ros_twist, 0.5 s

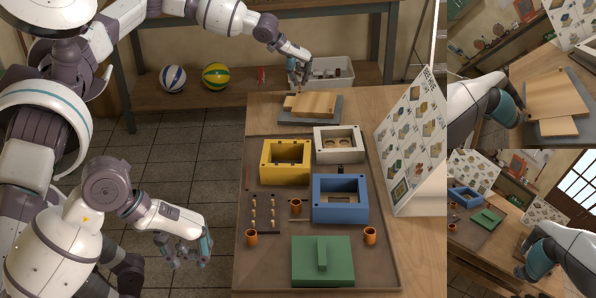R 392 -499 279, -1 0 -100, 99 -13 -1, 17, tips 21 32 154, 23 84 155, 9 55 93. L 781 542 97, 0 0 -100, -100 -3 0, 0, tips 22 -45 153, 24 -70 155, 9 -56 79. Base. Camera 516 -1236 1054, -3 82 -57, 99 -4 -10

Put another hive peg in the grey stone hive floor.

right_twist: {linear: {x: 0.000, y: 0.000, z: 0.000}, angular: {x: 0.00, y: 0.00, z: 0.00}}
right_gripper: {position: 0.018}
right_thumb: {thumb_x: 0.000, thumb_y: 0.000, thumb_z: 0.000}
right_index: {index_x: 0.000, index_y: 0.000, index_z: 0.000}
right_middle: {middle_x: 0.000, middle_y: 0.000, middle_z: 0.000}
left_twist: {linear: {x: -0.005, y: 0.000, z: -0.017}, angular: {x: 0.01, y: -0.05, z: 0.02}}
left_gripper: {position: 0.000}
left_thumb: {thumb_x: 0.000, thumb_y: 0.000, thumb_z: 0.000}
left_index: {index_x: 0.000, index_y: 0.000, index_z: 0.000}
left_middle: {middle_x: 0.000, middle_y: 0.000, middle_z: 0.000}
cmd_vel: {linear: {x: 0.000, y: 0.000}, angular: {z: 0.000}}
